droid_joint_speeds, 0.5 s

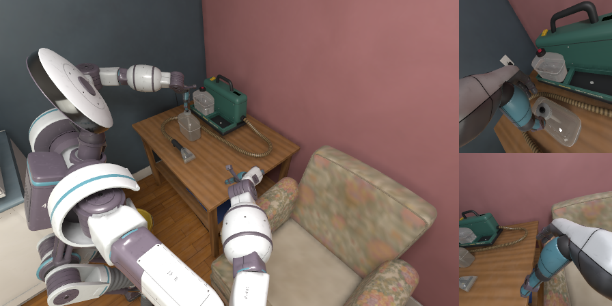R joints 106 81 -91 133 52 -31 94, 609 -194 984, 8 71 -70, 99 -12 -1, 119, tips 22 -14 152, 30 130 153, 6 131 154. L joints 126 70 -104 102 53 -82 93, 746 531 954, 1 0 -100, -57 -82 0, 66, tips 22 -15 153, 30 -101 154, 6 -101 154. Torso joints 420. Base. Camera 119 -726 1797, 45 57 -68, 79 -62 0

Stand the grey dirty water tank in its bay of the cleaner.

[0.00, 0.00, 0.00, 0.00, 0.00, 0.00, 0.00, 0.00, 0.000, 0.000, 0.000, 0.000, 0.000, 0.000, 0.000, 0.000, 0.000, -0.05, -0.02, 0.00, -0.03, -0.01, 0.02, 0.03, 0.45, 0.000, 0.000, 0.000, 0.000, 0.000, 0.000, 0.000, 0.000, 0.000, 0.000, 0.000, 0.000, 0.000]
